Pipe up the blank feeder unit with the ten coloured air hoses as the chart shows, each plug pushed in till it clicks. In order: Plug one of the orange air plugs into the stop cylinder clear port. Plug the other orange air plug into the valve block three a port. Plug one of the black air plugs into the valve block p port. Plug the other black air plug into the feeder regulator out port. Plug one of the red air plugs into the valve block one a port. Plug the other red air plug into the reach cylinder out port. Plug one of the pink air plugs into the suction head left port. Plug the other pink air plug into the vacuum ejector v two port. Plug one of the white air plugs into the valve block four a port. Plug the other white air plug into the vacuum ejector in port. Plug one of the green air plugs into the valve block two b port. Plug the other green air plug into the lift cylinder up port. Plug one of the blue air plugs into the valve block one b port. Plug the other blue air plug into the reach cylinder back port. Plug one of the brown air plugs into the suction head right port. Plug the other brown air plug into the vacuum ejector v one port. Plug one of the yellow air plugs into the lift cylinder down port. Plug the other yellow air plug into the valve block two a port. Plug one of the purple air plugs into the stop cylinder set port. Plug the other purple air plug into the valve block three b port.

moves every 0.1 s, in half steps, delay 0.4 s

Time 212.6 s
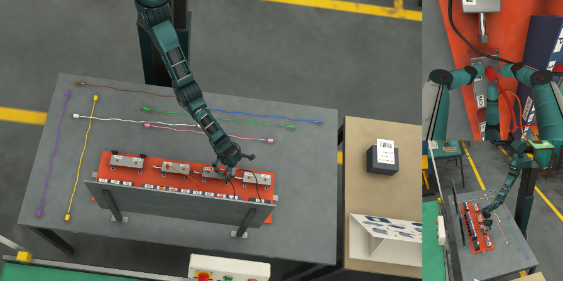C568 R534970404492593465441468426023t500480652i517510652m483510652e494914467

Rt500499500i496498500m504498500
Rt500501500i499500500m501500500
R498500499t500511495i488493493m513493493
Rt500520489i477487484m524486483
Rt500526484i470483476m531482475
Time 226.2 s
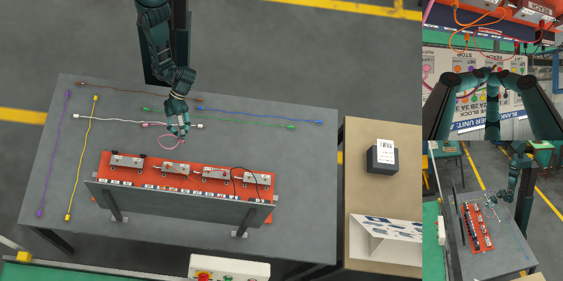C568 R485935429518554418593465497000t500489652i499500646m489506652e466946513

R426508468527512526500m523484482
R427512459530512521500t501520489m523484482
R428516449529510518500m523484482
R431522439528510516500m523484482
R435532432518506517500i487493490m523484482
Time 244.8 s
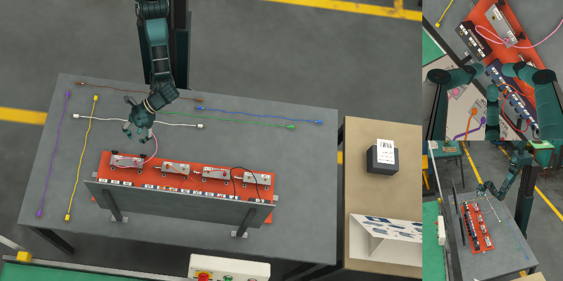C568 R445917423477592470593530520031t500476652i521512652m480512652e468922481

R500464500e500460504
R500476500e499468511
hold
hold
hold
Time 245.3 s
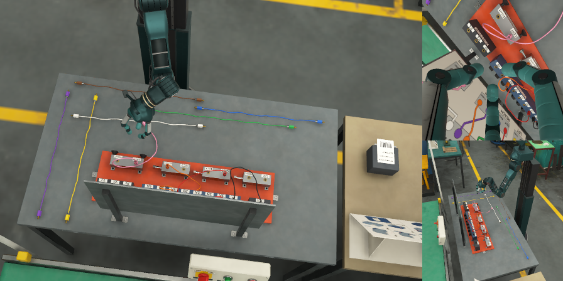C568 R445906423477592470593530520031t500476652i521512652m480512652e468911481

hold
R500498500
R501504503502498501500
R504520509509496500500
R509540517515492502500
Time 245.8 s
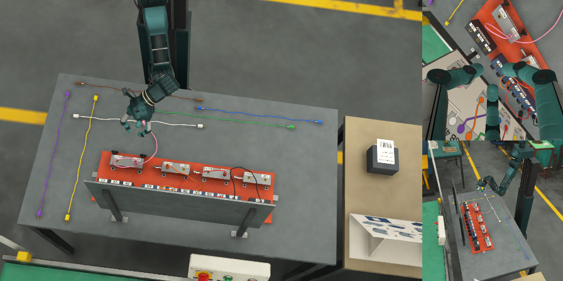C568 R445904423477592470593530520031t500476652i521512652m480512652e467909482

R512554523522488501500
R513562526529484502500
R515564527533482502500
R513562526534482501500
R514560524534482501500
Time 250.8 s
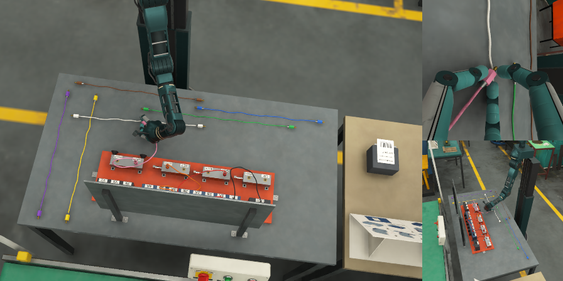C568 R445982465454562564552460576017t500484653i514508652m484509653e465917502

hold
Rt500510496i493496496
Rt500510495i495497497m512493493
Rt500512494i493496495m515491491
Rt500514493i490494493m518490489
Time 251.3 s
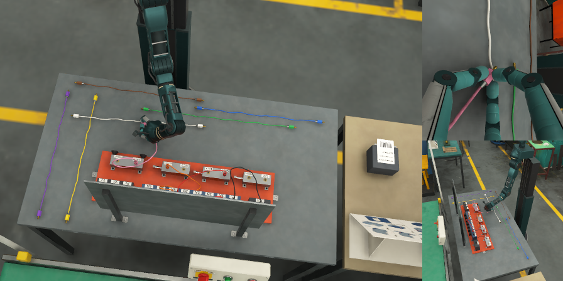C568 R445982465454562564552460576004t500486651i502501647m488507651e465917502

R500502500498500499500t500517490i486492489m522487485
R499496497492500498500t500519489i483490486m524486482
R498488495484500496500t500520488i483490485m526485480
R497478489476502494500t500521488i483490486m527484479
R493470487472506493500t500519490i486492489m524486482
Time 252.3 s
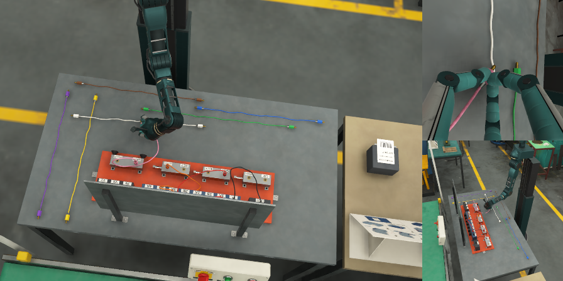C568 R444977462459575552552473581000t500488651i500500646m489506651e462920511

R495490497480530496500
R494490499480532496500
R494490499479532497500
R494490499480532498500
R496490500480532498500
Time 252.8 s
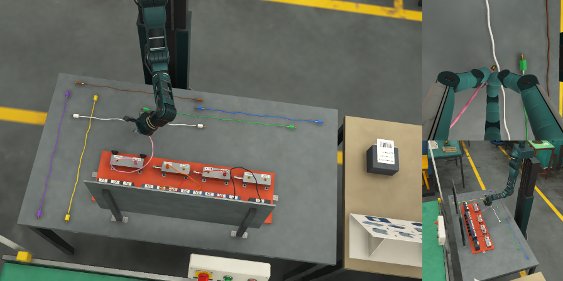C568 R443973460474587541570488570000t500488651i500500646m489506651e461920514

R497492498479532497500
R494492499479532497500
R494490499480532498500
R496490500480532498500
R496492500480532498500
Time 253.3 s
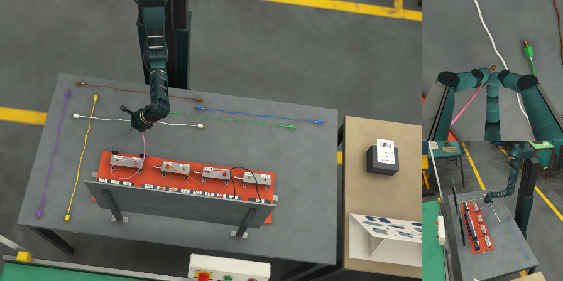C568 R442970459488595529588497547000t500488651i500500646m489506651e460920517

R496492500480532498500
R494490499480532498500
R494490499480532498500
R496492500480532498500
R496492500479532500500
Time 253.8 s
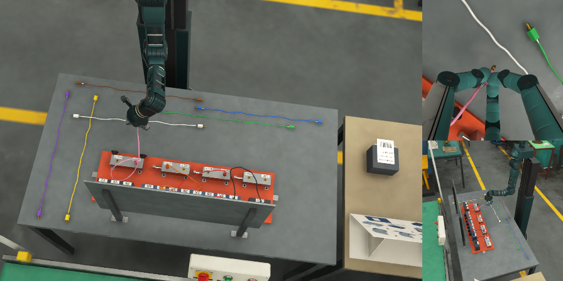C568 R441968459496599512598502519000t500488651i500500646m489506651e459921521

R496492500479532500500
R496492500479532500500
R496492500479532500500
R496490500479532500500
R496492500481532501500
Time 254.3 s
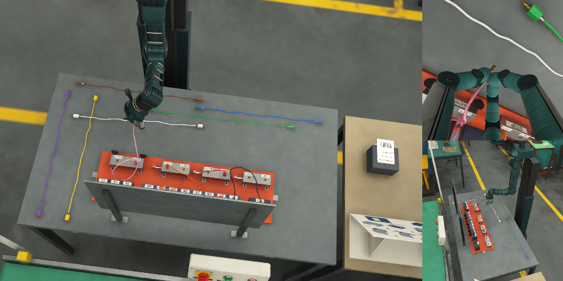C568 R440966458498600494599501489000t500488651i500500646m489506651e459921525

R496492500481532501500
R497492498478532502500
R496490500478532502500
R496490500478530502500
R496492500477530503500
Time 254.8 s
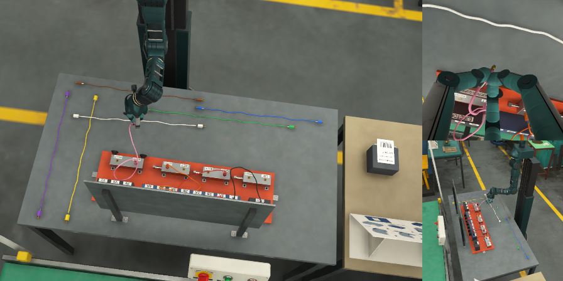C568 R438963457493597476592497460000t500488651i500500646m489506651e459921529

R496492500477530503500
R496492500475528504500
R497490498473526503500
R494490499474526506500
R494490499474528506500
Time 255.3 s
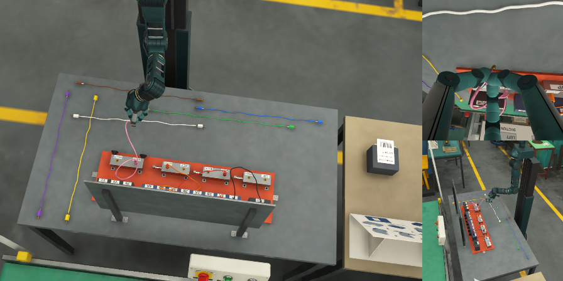C568 R437961457481590460577488437000t500488651i500500646m489506651e459920533

R496492500474528506500
R497492498473526503500
R495492497473526503500
R494492499472526505500
R494492499472526505500
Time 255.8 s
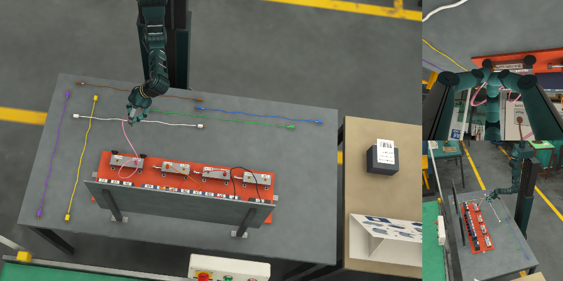C568 R435958456467578447561476425000t500488651i500500646m489506651e458920538

R495492497472526505500
R497492498475526504500
R498494499485516503500
hold
hold
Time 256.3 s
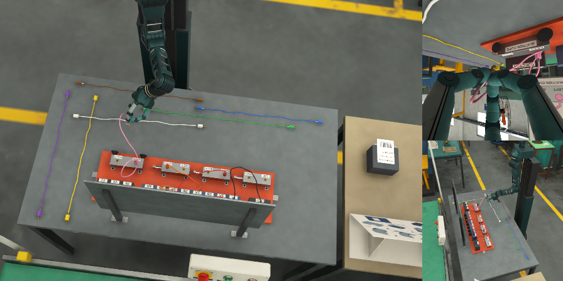C568 R433955455450562440544458421000t500488651i500500646m489506651e456919540

R496496500488512500500
R494494499477522503500
R497492498474526506500
R497492496473526503500
R496492495473528503500
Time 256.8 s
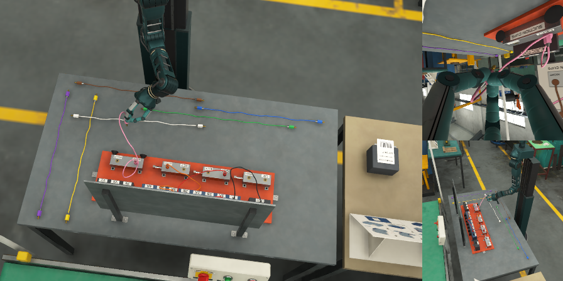C568 R432954455440553439534449421000t500488651i500500646m489506651e455919539

R495492497473528503500
R495492497473528503500
R495492497475528504500
R495492497475528504500
R495492497475528504500
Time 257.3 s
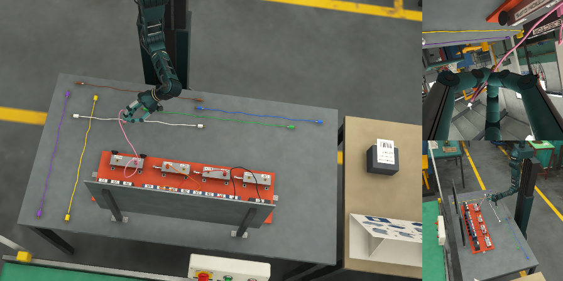C568 R431951454424536446518431430000t500488651i500500646m489506651e455920535

R495494497475528504500
R496494495475528504500
R495492497476528503500
R495492497476528503500
R494494494476530503500
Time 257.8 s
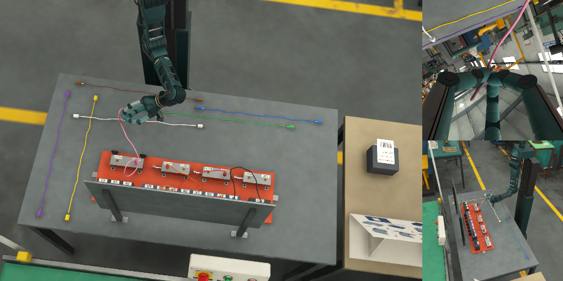C568 R429949454412522459506418444000t500488651i500500646m489506651e457921530

R494494494476530505500
R496492495476530505500
R495492497476530505500
R493492496476530505500
R493492496478530506500
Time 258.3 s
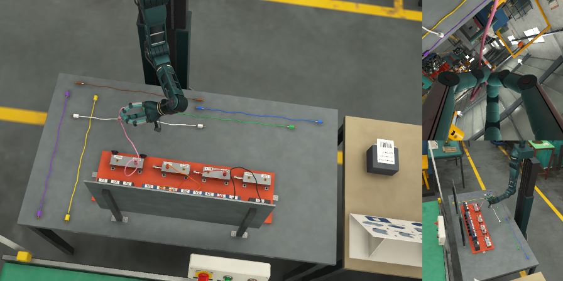C568 R427947454402511483496406466000t500488651i500500646m489506651e461921519

R494492494479530504500
R494492494478530506500
R493492496478530506500
R493492496480530507500
R493492496480530507500
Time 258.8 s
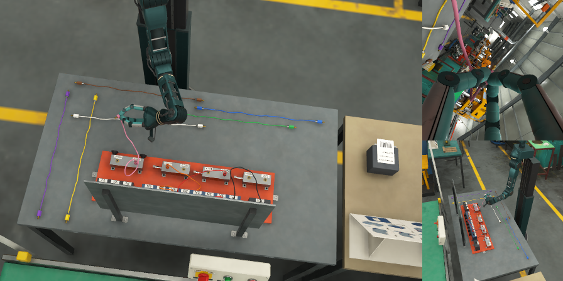C568 R425945454400504507495401487000t500488651i500500646m489506651e463920510

R493492496479530509500
R493492496477530508500
R493492496478530506500
R493492496476530505500
R495492497474528506500
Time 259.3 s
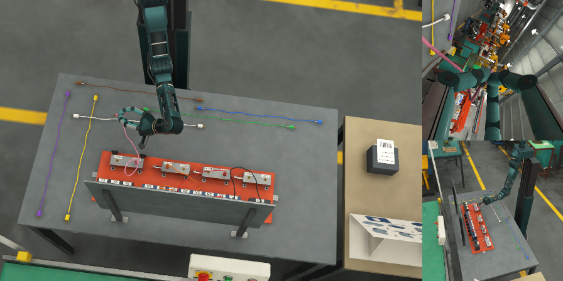C568 R424943453407502536501400509000t500488651i500500646m489506651e464916497

R495492497471526507500
R495492497471522507500
R493490496469520506500
R494490499469520503500
R494490499469520503500
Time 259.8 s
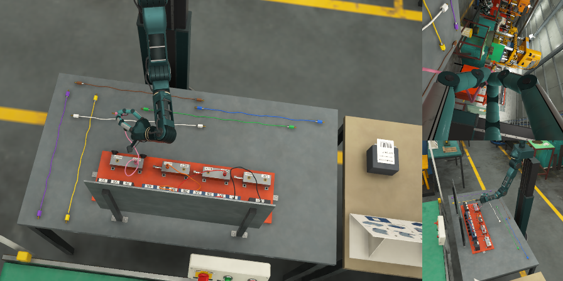C568 R422941453420507560513405529000t500488651i500500646m489506651e463913489

R494492499468520505500
R494492499468518505500
R494492499468518505500
R494490499468518505500
R494490499469518503500
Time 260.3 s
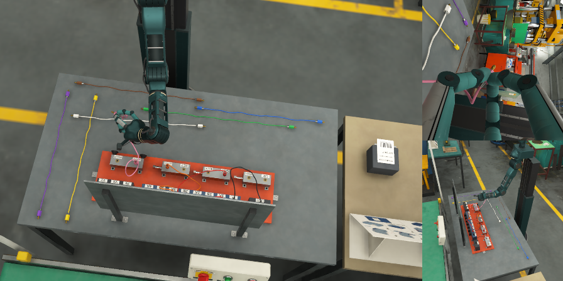C568 R421939453432523570525418552000t500488651i500500646m489506651e461912487

R493490501469518503500
R493492501469518503500
R494492499469518503500
R494492499471516502500
R496492500476514503500
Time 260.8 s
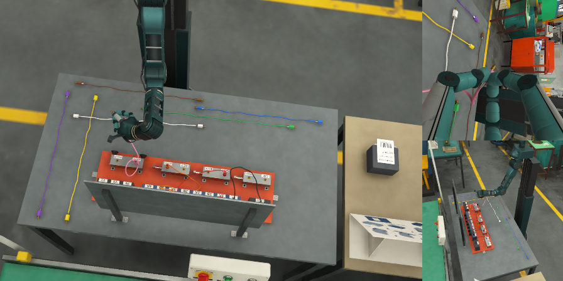C568 R420937452443543570538438568000t500488651i500500646m489506651e459913489

R497494501481512501500
R497496501488506500500
hold
hold
hold
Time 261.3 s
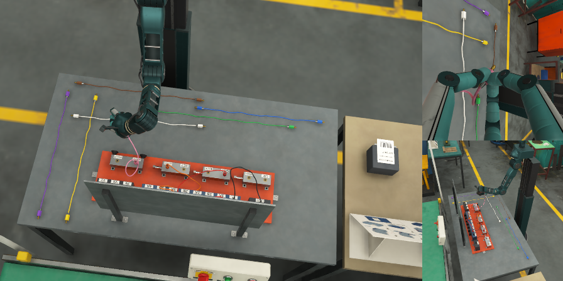C568 R419935452453560565550458576000t500488651i500500646m489506651e457914491

R500504500
R500518500e500518500
R500536500e501536498
R500546500e500546500
R501546498e500544500
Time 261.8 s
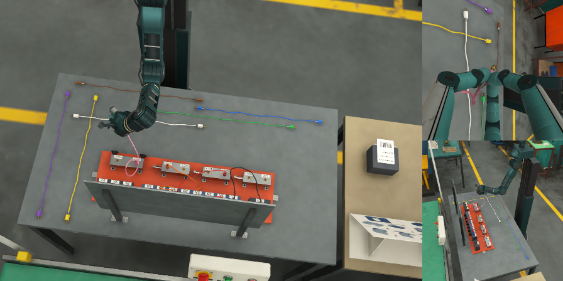C568 R418935452453562563551460576000t500488651i500500646m489506651e457914491

R501540498e501542498
R500526500e499530497
hold
hold
hold
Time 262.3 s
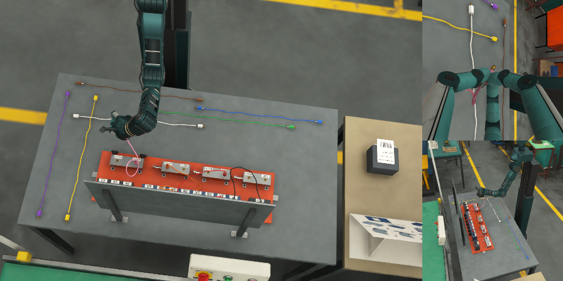C568 R418946452453562563551460576000t500488651i500500646m489506651e457925491

hold
R496496486503502499500
R492490473506500501500
R493490471513492501500
R495496476520482502500
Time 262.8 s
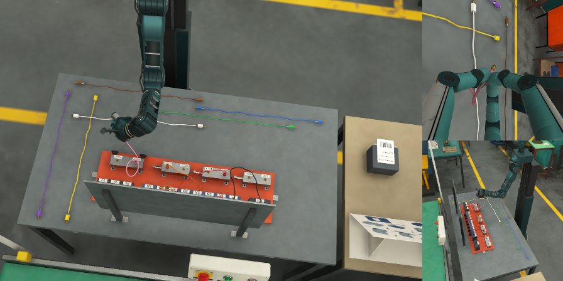C568 R418948452453562563551460576000t500488651i500500646m489506651e457926491

R498498478522476501500
R499496481525474500500
R499496481527472501500
R499498481526470503500
R498500483526470503500
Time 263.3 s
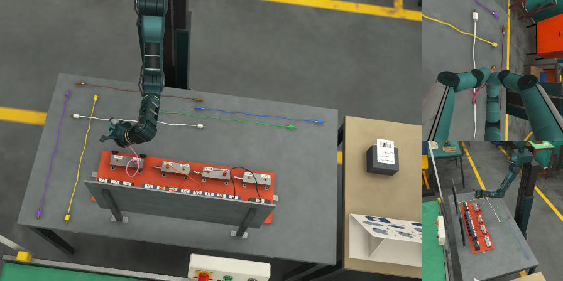C568 R417946446446552566544450575000t500488651i500500646m489506651e458923485

R498500483527472501500
R500498484527470501500
R500498484524470502500t500515491i489494492m520488486
R499500486523470504500t500514492i491495493m518489487
R499498486523470504500m519489487
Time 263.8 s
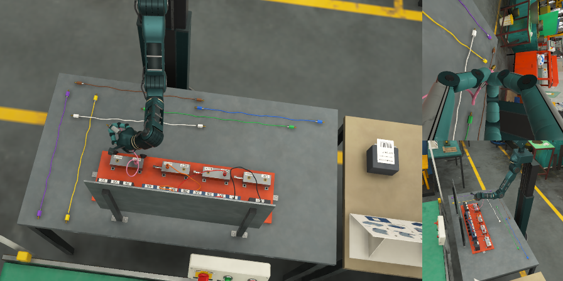C568 R416945441428535560525432569000t500488651i500500646m489506651e460922483

R499498486523468504500
R500498484523468504500
R499500486523470504500
R497500485523470504500
R497500485525470505500
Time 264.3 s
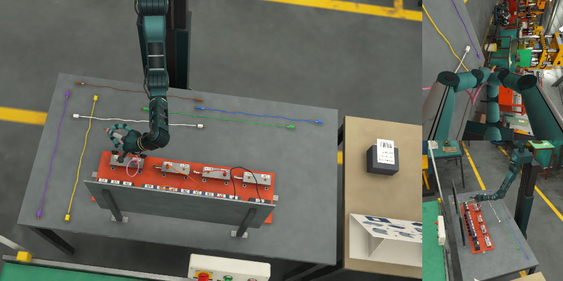C568 R415944436414522546511420559000t500488651i500500646m489506651e462923485

R499498486524470506500
R499498486524470506500
R499498486524470506500
R498498487524470506500
R498500487524470506500
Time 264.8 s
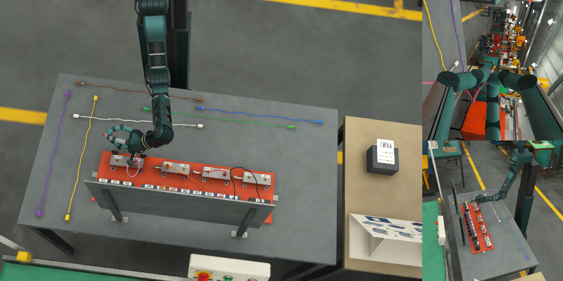C568 R414943431403510521499408539000t500488651i500500646m489506651e463926491

R497500485525470509500
R497498485525470509500
R497498485525472509500
R497498485525472509500
R496498486526472510500
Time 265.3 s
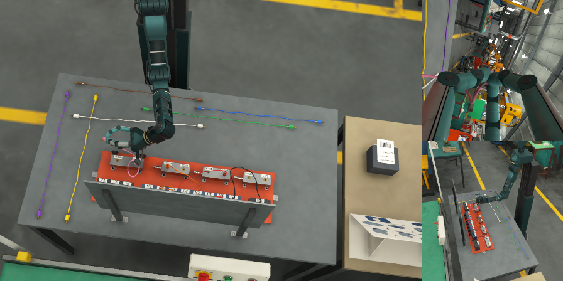C568 R414943426400501494498401516000t500488651i500500646m489506651e462929498

R496498486525472512500
R495498484525474512500
R495496484525474512500
R497498485525474512500
R497498485527474513500
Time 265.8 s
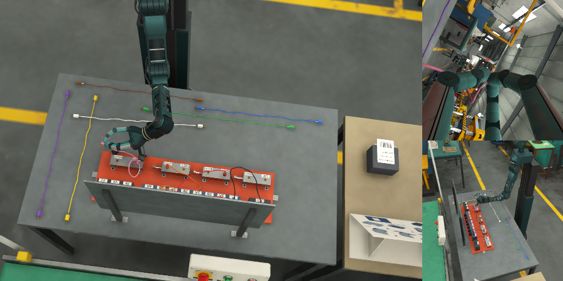C568 R413942422405497468505400493000t500488651i500500646m489506651e461931504

R496496482527476513500
R495498484527476513500
R496498482526476515500
R496498482528476516500
R496498482528476516500
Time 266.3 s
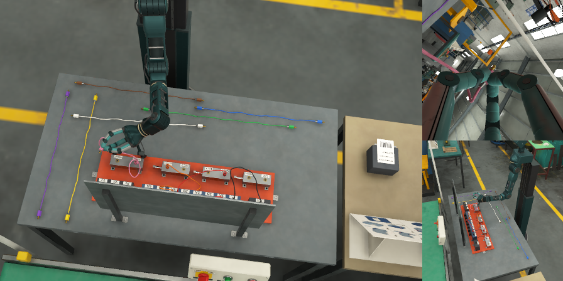C568 R412941416416498446521406472000t500488651i500500646m489506651e460932508

R496496482528478516500
R495498481528478516500
R495498481528478516500
R496498482527478517500
R497498480527480517500
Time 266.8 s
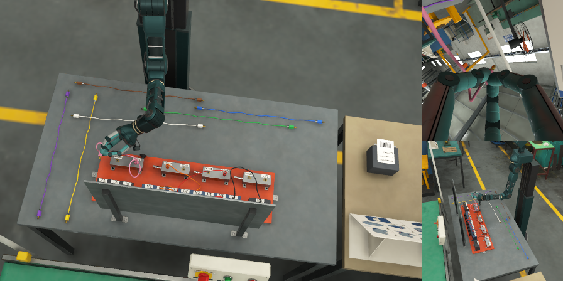C568 R412941411430504429541420456000t500488651i500500646m489506651e459932510

R496500479528480516500
R496500479530480517500
R497500480529480518500
R496502482529480518500
R495502481529480518500
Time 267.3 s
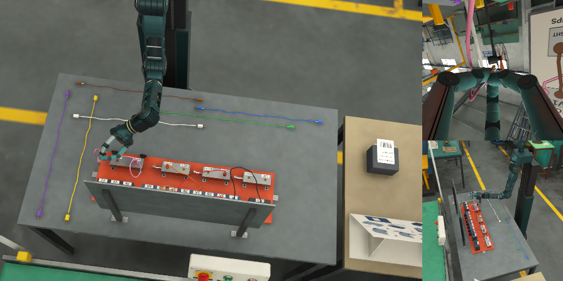C568 R411941405444514418561441448000t500488651i500500646m489506651e458932508

R496504479529482518500i490494493m520489487
R496506479529482518500
R497508480530482517500
R497508480530482517500
R498510483530482517500
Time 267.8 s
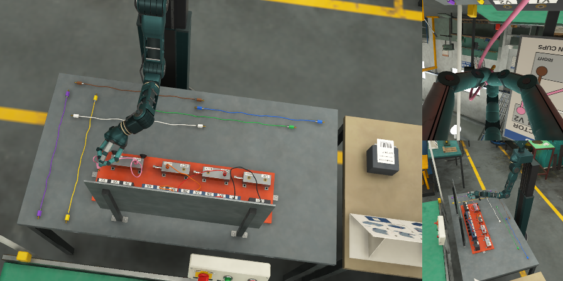C568 R410942400456529415579467448000t500488651i500500646m489506651e457931504

R497512485530482517500
R498516487531482517500
R497518489531484517500
R499520490530484517500
R499520490531484515500
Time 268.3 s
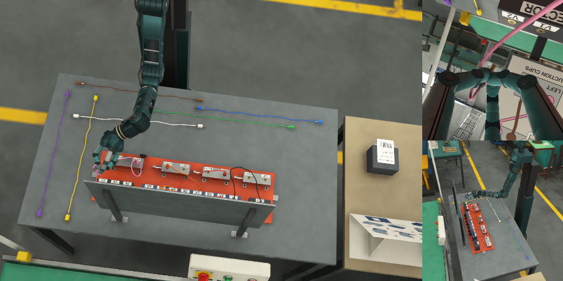C568 R410945395464546419590494457000t500488651i500500646m489506652e455929499

R499522493531484515500
R499524493530484512500
R500528491526488510500
R499532493522492505500
R500532496515496502500
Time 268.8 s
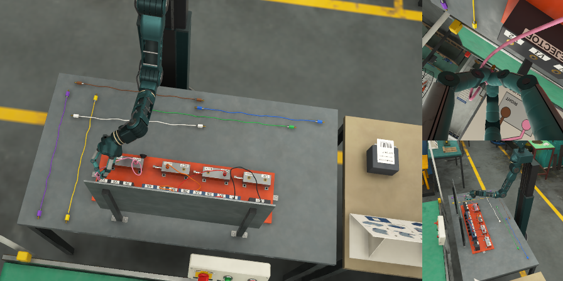C568 R409951393468563430595518473000t500488651i500500646m489506652e454927493

R499522497507500499500
hold
hold
hold
R502502501504498497500
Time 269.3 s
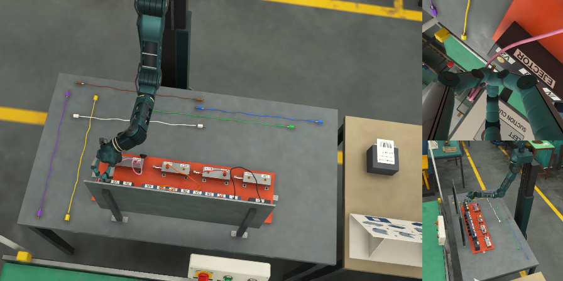C568 R409959392469573439595526483000t500488651i500500646m489506652e454925489

R502504501506498494500
R500504500506498494500
R500504500505498496500
R502506501
R499508502
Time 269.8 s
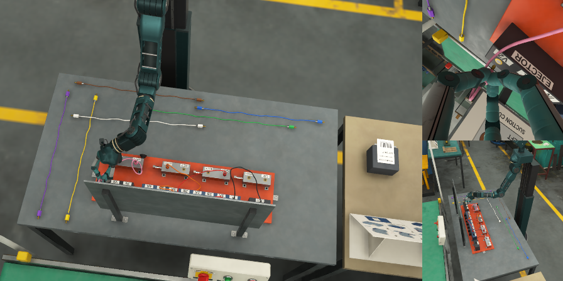C568 R409959392471575441596525484000t500488651i500500646m489506652e453925488

R499508502
R500506500
R500506500
R500506500
hold
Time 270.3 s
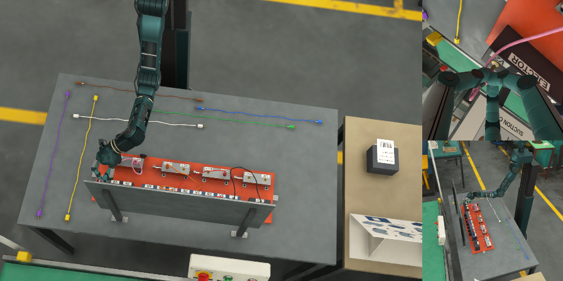C568 R409961392473577442596523486000t500488651i500500646m489506652e453924488

hold
hold
hold
R500504500
R500508500
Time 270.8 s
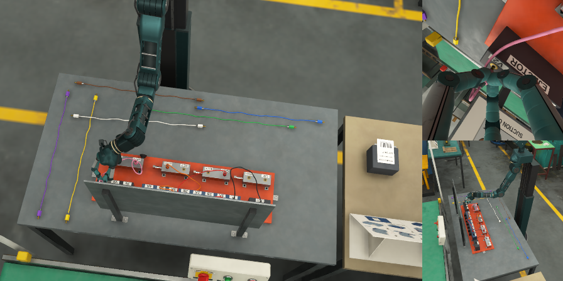C568 R409962392473577442596523486000t500488651i499500646m489506652e453924488

R500510500t500516491i489493491m521488484
R498512499t500519490i486492489m524486482
Rt500521488i484491486m527485479
Rt500522487i482490485m528484478
R499502502
R501500503
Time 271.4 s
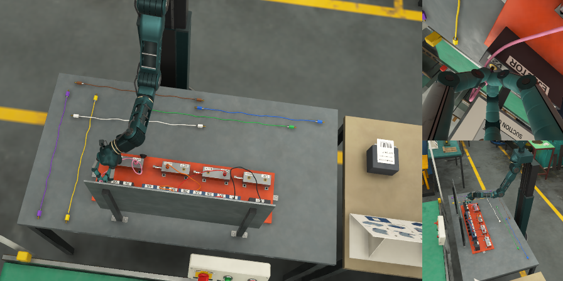C568 R410963392473577442596523486000t500488651i499500646m489506652e453924488

hold
hold
Rt500519488i485492487m525485480
Rt500508495i498499497m514492491
Rt500496500i513508504m499501498
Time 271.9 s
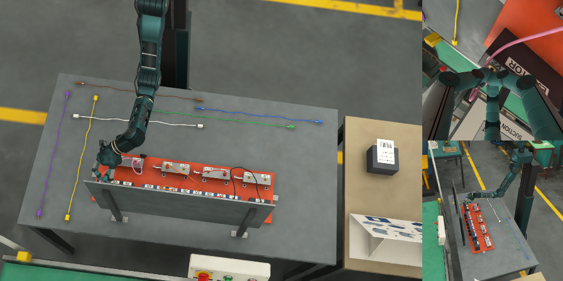C568 R410963392473577442596523486000t500488651i499499646m489506652e453925488

Rt500491502i519511507m493504501
R500498500t500490502m492504501
hold
Rt500498501m497501501
Rt500501500i505503501
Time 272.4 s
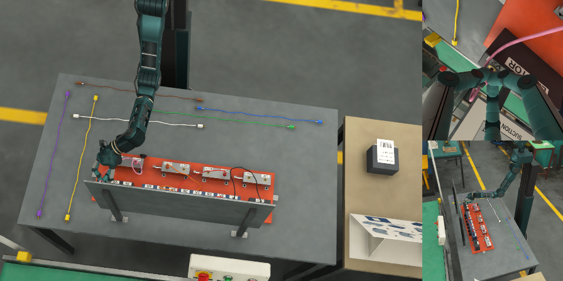C568 R410963392473577442596523486005t500486651i504502647m488507651e453925488

Ri506503501
R498498499i506504502
R497496496506502497500i506504502
R495496493520504493500i506503502
R493496487528506490500i505503502
R493496484534506489500
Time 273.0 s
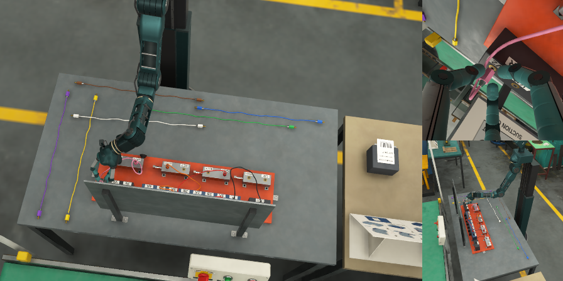C568 R409963392473577442596523486023t500479653i515509651m481511653e453925488

R493496484534506489500
R493496487528506490500
R497496494519504495500i498499500
R499496497i497498499
R500498500503500499500
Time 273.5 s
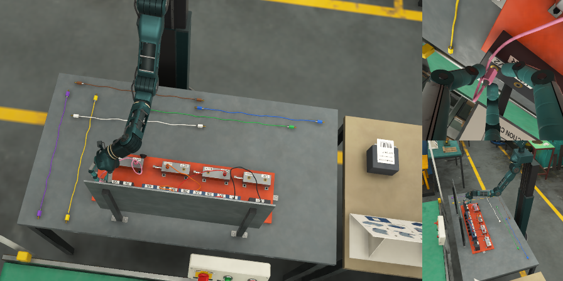C568 R408962390477589461597519486028t500479653i521512653m481511653e450915473

Ri498499499
Rt500505500i495497500m505497500
Ri495497500
Rt500505500i495497500m505497500
Rt500505500i495497500m505497500
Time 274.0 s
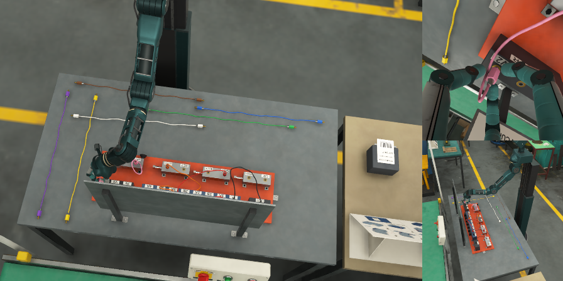C568 R408962389480594473598517486026t500479653i519511653m481511653e448910467

Rt500505500i495497500m505497500
Rt500506500i497498500m503498500
Rt500507499i499500499m501500499
Rt500507497i492495496m508495496
Rt500517490i479488487m521488487
